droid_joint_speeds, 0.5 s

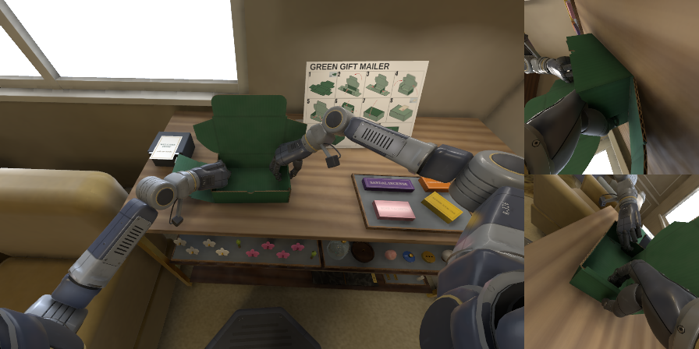R joints 38 81 -94 73 117 -60 -65, 532 -98 41, 4 5 -100, 4 100 5, 18, tips 15 29 125, 24 62 125, 6 62 125, -10 43 57, -22 40 53. L joints 61 40 -84 101 55 -39 -92, 566 116 39, 87 1 -48, 4 99 10, 0, tips 16 -41 124, 25 -54 125, 9 -52 124, -10 -43 56, -22 -42 51. Torso joints 480. Base. Head -3 50. Camera 110 -4 557, 64 -3 -77, -5 -100 0

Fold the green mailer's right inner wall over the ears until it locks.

[-0.03, 0.05, -0.02, -0.02, 0.08, -0.03, 0.05, 0.72, -0.001, -0.010, 0.001, 0.000, 0.010, 0.000, 0.000, 0.010, 0.001, 0.000, 0.000, -0.002, 0.000, 0.000, 0.000, 0.01, 0.00, 0.00, 0.00, 0.00, 0.00, 0.00, 1.00, 0.000, 0.000, 0.000, 0.000, 0.000, 0.000, 0.002, 0.000, -0.002, 0.000, 0.000, 0.000, 0.000, 0.000, 0.000, 0.000, 0.000, 0.000, 0.000, 0.00, 0.00]
